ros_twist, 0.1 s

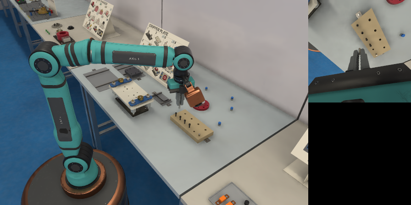R 560 -195 1009, 0 -1 -100, 99 -15 0, 7. Base. Camera 110 -1021 1700, 29 75 -59, 93 -37 -1

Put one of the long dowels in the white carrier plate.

twist: {linear: {x: -0.119, y: 0.182, z: 0.022}, angular: {x: 0.00, y: 0.00, z: 0.00}}
gripper: {position: 0.004}
cmd_vel: {linear: {x: 0.000, y: 0.000}, angular: {z: 0.00}}
